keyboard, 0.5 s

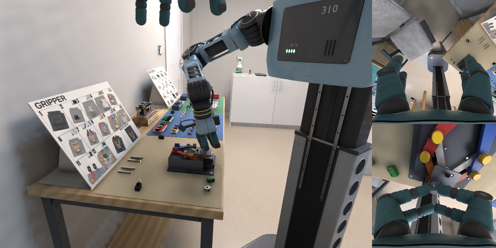R 83 342 682, 19 98 3, -18 0 98, 9, tips 19 -13 109, 19 12 108, -19 7 105, -19 -6 105. L -16 -47 293, 0 100 0, -50 0 87, 112, tips 19 66 131, 19 -66 131, -19 -66 131, -19 66 131. Base. Camera 401, 0 33 94, 100 0 0

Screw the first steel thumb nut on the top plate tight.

R> a12 s20 e62 x9
